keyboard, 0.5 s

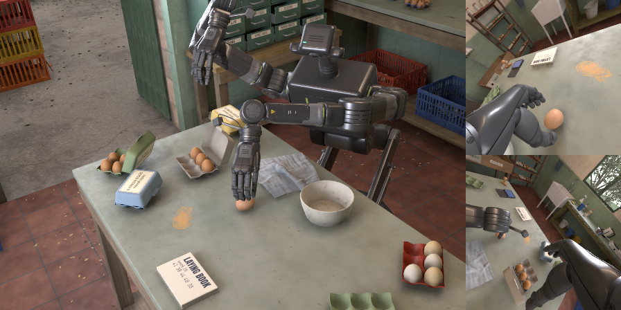R -100 614 1466, 0 100 0, -52 0 -86, 96, tips 15 -12 123, 21 106 124, 4 106 125, -13 107 122, -28 104 102. L -39 871 1211, 0 100 0, 26 0 96, 66, tips 15 -6 124, 21 -87 125, 4 -88 125, -12 -88 122, -27 -89 109. Camera 944, -4 53 85, 100 8 0

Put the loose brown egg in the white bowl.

L> a2 f39 s3 x9 thumb 0 -2 0 index 0 1 1 middle 0 3 0 ring 0 2 0 little 0 1 0
